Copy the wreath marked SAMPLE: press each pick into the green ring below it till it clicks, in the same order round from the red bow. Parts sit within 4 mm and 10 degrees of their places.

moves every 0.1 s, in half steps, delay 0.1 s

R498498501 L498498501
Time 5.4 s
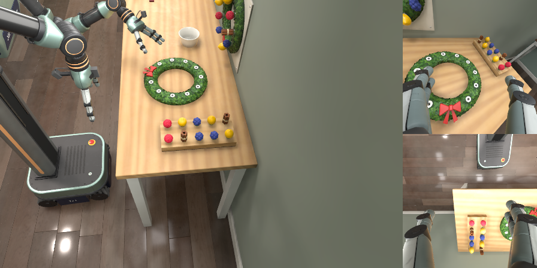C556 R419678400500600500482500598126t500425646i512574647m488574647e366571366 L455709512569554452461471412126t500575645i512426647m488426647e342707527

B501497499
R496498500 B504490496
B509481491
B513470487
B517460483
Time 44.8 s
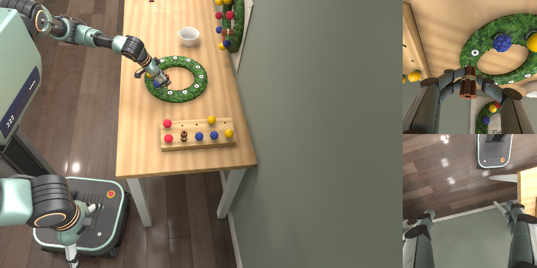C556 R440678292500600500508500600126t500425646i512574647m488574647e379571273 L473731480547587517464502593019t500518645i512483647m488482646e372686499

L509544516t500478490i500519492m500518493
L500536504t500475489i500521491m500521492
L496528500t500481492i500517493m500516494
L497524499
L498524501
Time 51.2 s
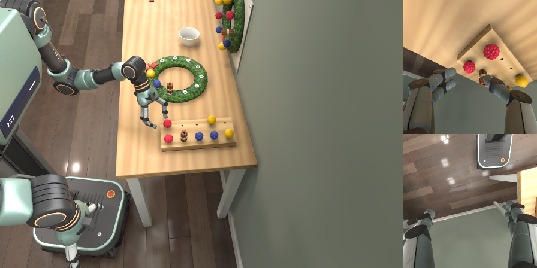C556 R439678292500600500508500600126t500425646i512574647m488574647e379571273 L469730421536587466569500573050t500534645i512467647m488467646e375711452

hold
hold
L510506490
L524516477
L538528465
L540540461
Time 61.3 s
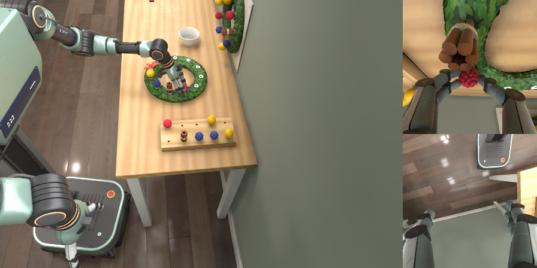C556 R440678292500600500508500600126t500425646i512574647m488574647e379571273 L493746484547588496501504600028t500522645i512477646m488477646e385694489

L497502499t500492498i500506499m500506499
Lt500501500i500499500m500499500
Lt500502500i500498500m500498500
Lt500503500i500497500m500497500
L497494499t500503500i500496500m500496500
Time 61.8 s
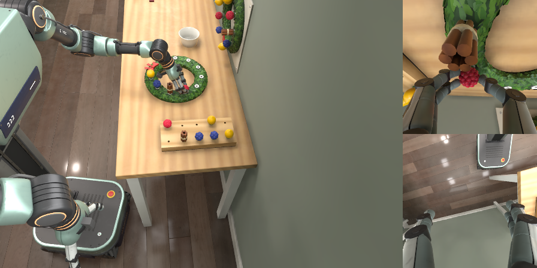C556 R439678292500600500508500600126t500425646i512574647m488574647e379571273 L493746484547588496501504600033t500525645i512475647m488475647e385694489

L497482499t500508500i500493500m500492500
L498464501m500494500
L498444501
L500424496
L504408484502500499500t500501500
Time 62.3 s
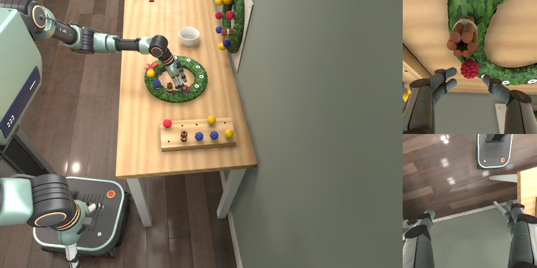C556 R440678292500600500508500600126t500425646i512574647m488574647e379571273 L493738484547588496501504600048t500533645i512468647m488468647e386690493

L511406466
L523436436501500497500
L535476411502500496500
L540500397502502496500
L541508394502502496500
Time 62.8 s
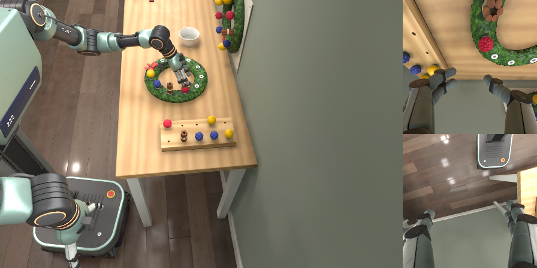C556 R439678292500600500508500600126t500425646i512574647m488574647e379571273 L499723469549587497501502600049t500534645i512467647m488467647e396697479

L537514396502500496500
L536518401
L532518411501500497500
L526518425501500497500
L519514448
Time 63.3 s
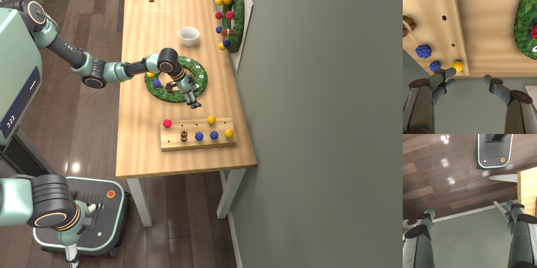C556 R439678292500600500508500600126t500425646i512574647m488574647e379571273 L508727446551586498502501600049t500534645i512467647m488467647e404703454

L513508467
L504504484
L500500496
hold
hold
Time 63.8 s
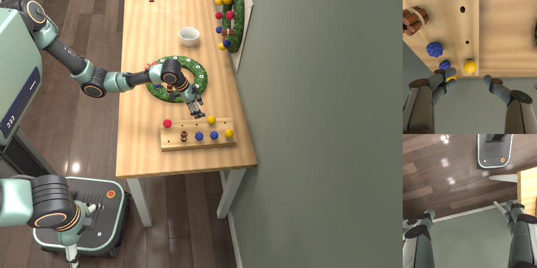C556 R439678292500600500508500600126t500425646i512574647m488574647e379571273 L512729437551586499502500600049t500534645i512467647m488467647e406704444

hold
hold
hold
L499500503
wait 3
L514506501502500499500
L531516501
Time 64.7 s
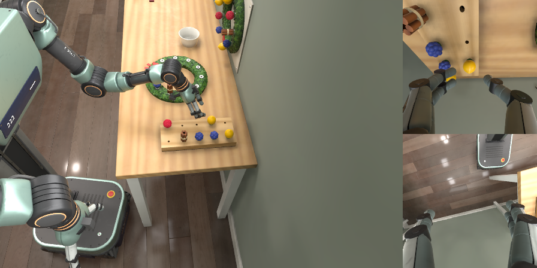C556 R439678292500600500508500600126t500425646i512574647m488574647e379571273 L512729438551586499502501600049t500534645i512467647m488467647e406704445

L548530500
L554542502
L542552501
L522554502
L505546501
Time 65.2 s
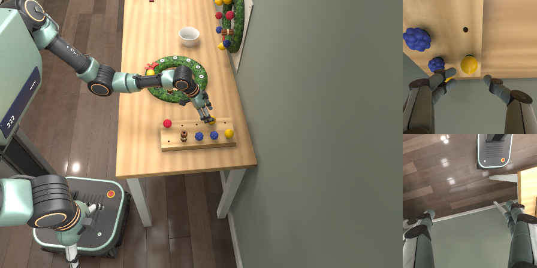C556 R440678292500600500508500600126t500425646i512574647m488574647e379571273 L523738438551586499502500600049t500534645i512467647m488467647e414699443

L499532503
L497516502
hold
hold
hold
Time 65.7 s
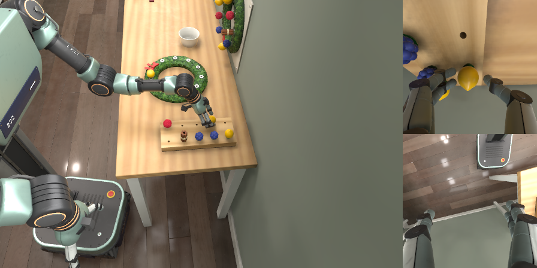C556 R439678292500600500508500600126t500425646i512574647m488574647e379571272 L524746438552586499502500600049t500534645i512467647m488467647e414699443

L498500501t500495500i500506500m500505500
hold
Li500506500m500505500
Lt500496500i500506500m500505500
Lt500496500i500506500m500505500
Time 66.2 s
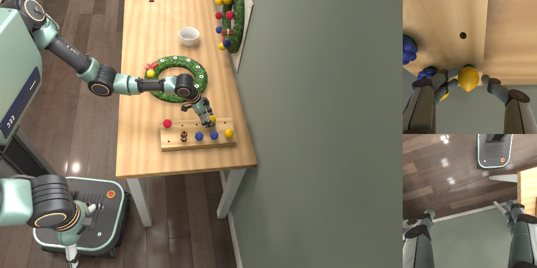C556 R439678292500600500508500600126t500425646i512574647m488574647e379571273 L524747438552586499502500600040t500529645i512472647m488472647e414699443

Lt500496500i500506500m500505500
Lt500501500i500501499m500505500
Lt500499500i500502499m500501500
L498488501t500488497i500510497m500508498
L498478501t500476491i500518494m500516494
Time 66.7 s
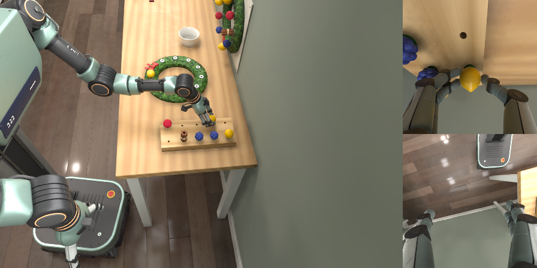C556 R439678292500600500508500600126t500425646i512574647m488574647e379571273 L524746438552586499502500600034t500528646i512476647m488477647e414699443

L498462501t500469486i500524491m500522491
L497454502t500471487
L498454501i500524491m500522492
L498466501
L498480501
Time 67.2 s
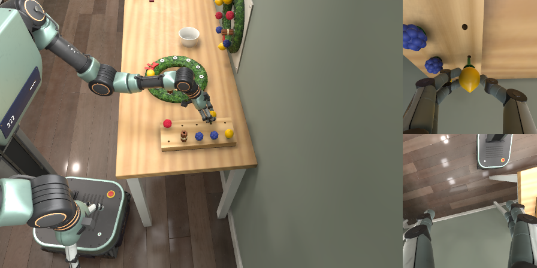C556 R439678292500600500508500600126t500425646i512574647m488574647e379571273 L524737438552586499502500600030t500524644i512477646m488478646e415698443

hold
hold
hold
L498482501
L498462504
L493438508500496500500
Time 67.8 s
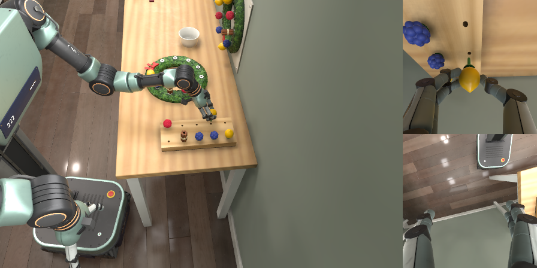C556 R440678292500600500508500600126t500425646i512574647m488574647e379571273 L524733438552586499502500600030t500524644i512477646m488478646e416698443

L487426521500490500500
L473436550500482500500
L457458578500478500500
L447480597500474500500
L445492605500472500500
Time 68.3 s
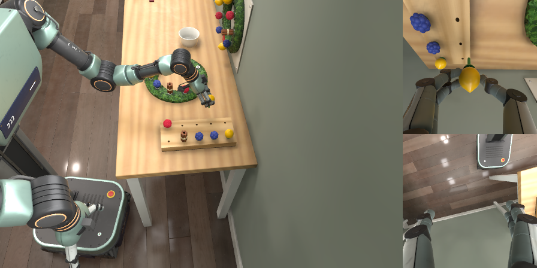C556 R440678291500600500508500600126t500425646i512574647m488574647e379571272 L519720447552585505491500600030t500524644i512477646m488478646e414698449

L446502604500474500500
L445506602500474500500
L452510589500478500500
L459510574500482500500
L470508556
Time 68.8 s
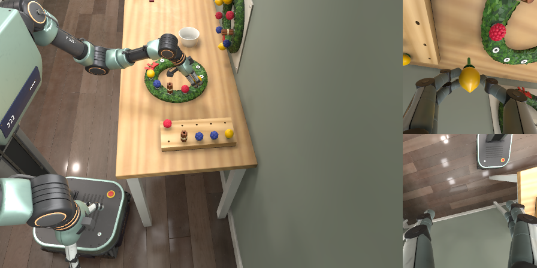C556 R439678292500600500508500600126t500425646i512574647m488574647e379571272 L505721475549585517467500594030t500524644i512477646m488478646e400698475

L480506537501496502500
L489502518
hold
hold
hold
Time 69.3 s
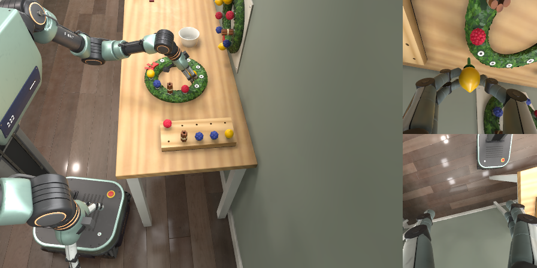C556 R440678292500600500508500600126t500425646i512574647m488574647e379571273 L501722482548586519464499593030t500524644i512477646m488478646e398696480

hold
hold
L498498501499500498500
hold
hold
hold
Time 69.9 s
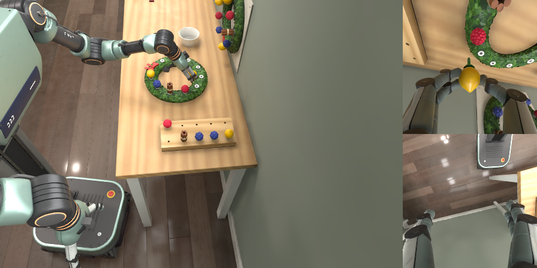C556 R439678292500600500508500600126t500425646i512574647m488574647e379571273 L501722482548586519464500593030t500524644i512477646m488478646e397696480

hold
L503504514502500499500
L511512531504500500500
L519524545508500498500
L520534548510498497500
L516546544508498498500
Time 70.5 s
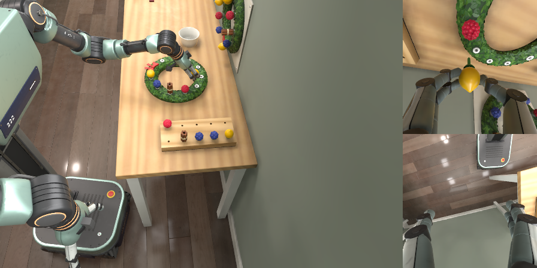C556 R439678292500600500508500600126t500425646i512574647m488574647e379571273 L504726489549584522464496593030t500524644i512477646m488478646e398695481

L511550531505500497500
L504544516
L500534504502500499500
L497526499
L497524499
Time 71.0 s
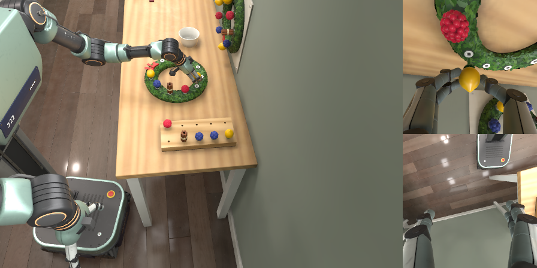C556 R439678292500600500508500600126t500425646i512574647m488574647e379571273 L507737494550583525463494593030t500524644i512477646m488478646e398696479

L497520499
L497518499
L497510499
hold
L498498501m500523491
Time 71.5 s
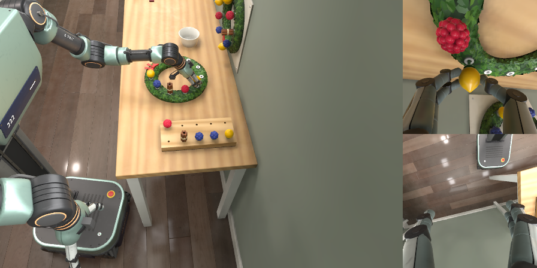C556 R439678292500600500508500600126t500425646i512574647m488574647e379571273 L507742494550583525463494593030t500524644i512477646m488478646e398697478

hold
L497500499
L497512499
L497524499
L498526501
L497522499
L495518499
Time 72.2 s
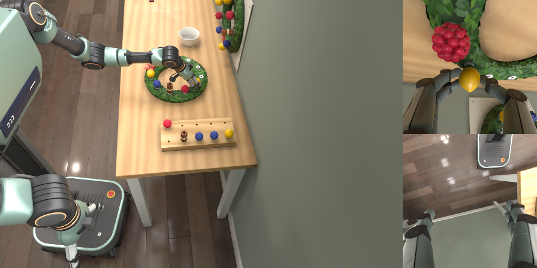C556 R440678292500600500508500600126t500425646i512574647m488574647e379571273 L507746494550583526463493593030t500524644i512478646m488478646e398698476

L495520499
hold
hold
hold
hold
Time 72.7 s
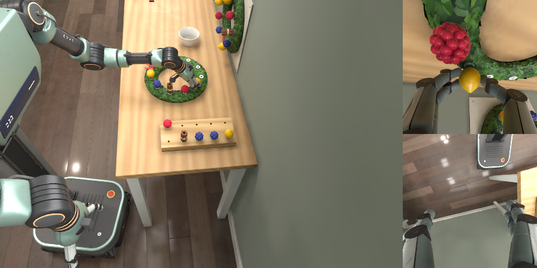C556 R439678292500600500508500600126t500425646i512574647m488574647e379571273 L507746494551582526463493593029t500525644i512478646m488478646e398698476

L496508500
L496502500
L496496500
L495494499
L495492499
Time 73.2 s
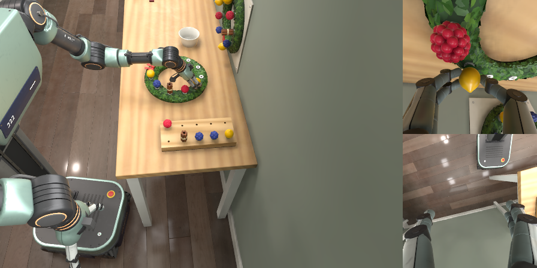C556 R440678292500600500508500600126t500425646i512574647m488574647e379571273 L507746494550583526463493593029t500525644i512478646m488478646e398698476

hold
hold
hold
hold
L498500501t500478492i500518494m500517494
L498502501t500492498i500506499m500506499
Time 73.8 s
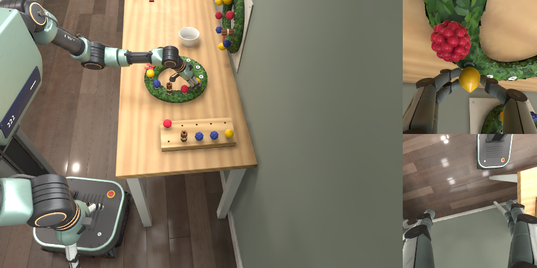C556 R440678292500600500508500600126t500425646i512574647m488574647e379571272 L507746494550583525463494593030t500525644i512478646m488478646e398698476

L497502499t500501500i500499500m500499500
Lt500502500i500498500m500498500
L497500499t500503500i500497500m500497500
L498496501t500504500i500496500m500496500
L498482501t500508500i500492500m500491500
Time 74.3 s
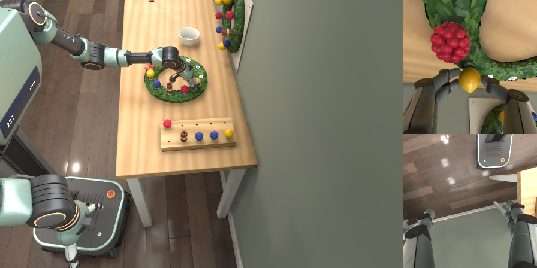C556 R439678292500600500508500600126t500425646i512574647m488574647e379571273 L507746494550583526463493593036t500528645i512475647m488475647e398698476

L498466501t500506501m500493500
L497446499t500503501
L496428498500502500500
L493412488500508500500
L490410474498516501500
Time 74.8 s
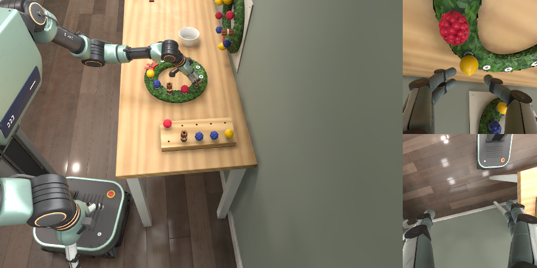C556 R439678292500600500508500600126t500425646i512574647m488574647e379571273 L506734494550583525464494593050t500534646i512467647m488467647e398695481

L481430446498526501500
L473460424497534502500
L466486409497538502500
L467496406497538502500
L467502401497538502500
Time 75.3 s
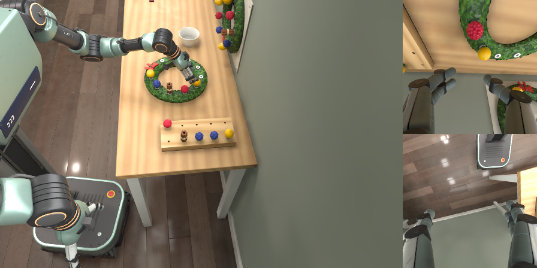C556 R439678292500600500508500600126t500425646i512574647m488574647e379571273 L502722479554584512487495599050t500534646i512467647m488467647e395695483

L468504403497538502500
L468506403497538502500
L469510405497538502500
L468512403497538502500
L467514406498538504500
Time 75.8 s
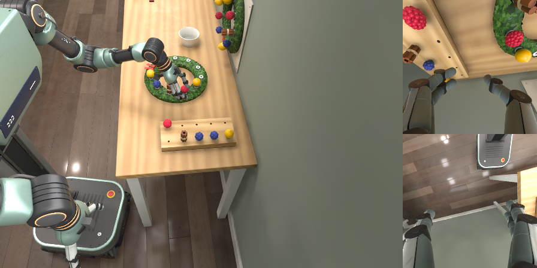C556 R439678292500600500508500600126t500425646i512574647m488574647e379571273 L494723453553585491521497598050t500534646i512467647m488467647e390702473

L467514406498538504500
L470516411498534504500
L475516420499526503500
L478514432498518501500
L481510451498510501500
